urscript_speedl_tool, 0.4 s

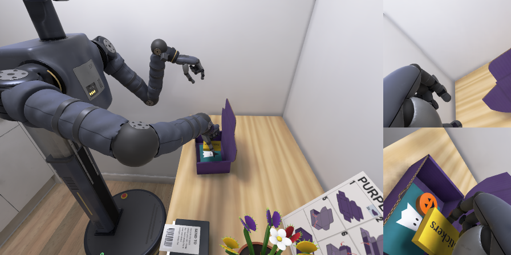R 71 549 642, 31 95 -2, 6 0 100, 33, tips 15 13 124, 15 77 125, 6 45 63, -10 43 56, -22 42 51. L 15 313 858, 35 94 2, -94 35 -5, 18, tips 15 -23 125, 15 -70 125, 6 -43 74, -10 -40 66, -22 -39 60. Base. Camera 660, -2 57 82, 100 4 0

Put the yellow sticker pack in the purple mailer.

speedl(in_tool([0.016, 0.000, 0.048, 0.00, 0.00, 0.00]), a=5) # right
rq_move(207) # right
set_thumb([0.000, 0.000, 0.000]) # right
set_index([0.000, 0.000, 0.000]) # right
set_middle([0.000, 0.000, 0.000]) # right
set_ring([0.000, 0.000, 0.000]) # right
set_little([0.000, 0.000, 0.000]) # right
speedl(in_tool([0.000, 0.000, 0.000, 0.00, 0.00, 0.00]), a=5) # left
rq_move(207) # left
set_thumb([0.000, 0.000, 0.000]) # left
set_index([0.000, 0.000, 0.000]) # left
set_middle([0.000, 0.000, 0.000]) # left
set_ring([0.000, 0.000, 0.000]) # left
set_little([0.000, 0.000, 0.000]) # left
set_base([0.000, 0.000, 0.000])
